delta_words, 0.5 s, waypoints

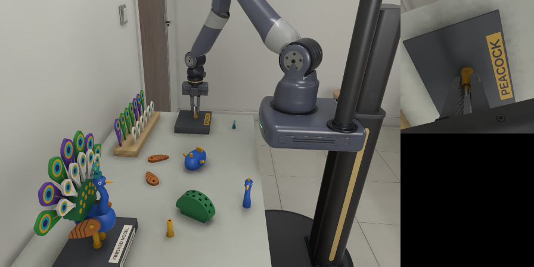R -20 559 1310, 0 100 1, 100 0 -9, 13. Base. Camera 1392, 0 46 89, 100 0 0

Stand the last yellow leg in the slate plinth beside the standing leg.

R left 1 up 2 near 1 tipaway 0 open 19 B500500500
